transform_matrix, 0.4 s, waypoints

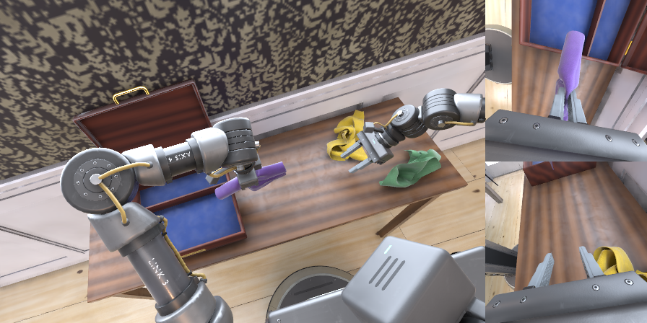R 476 -194 84, 0 70 -71, 100 -1 0, 50. L 481 142 192, 15 -1 -99, 99 0 15, 9. Base. Camera 128 145 883, 51 -1 -86, -26 -95 -15
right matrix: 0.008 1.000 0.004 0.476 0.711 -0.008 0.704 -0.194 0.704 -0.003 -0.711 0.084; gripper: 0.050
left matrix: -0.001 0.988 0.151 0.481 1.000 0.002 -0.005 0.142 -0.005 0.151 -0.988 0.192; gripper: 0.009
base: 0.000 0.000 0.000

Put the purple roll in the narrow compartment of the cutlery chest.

right matrix: 0.007 1.000 0.004 0.476 0.711 -0.008 0.703 -0.194 0.703 -0.003 -0.711 0.084
left matrix: -0.004 0.998 0.069 0.454 1.000 0.005 -0.005 0.300 -0.005 0.069 -0.998 0.192; gripper: 0.007
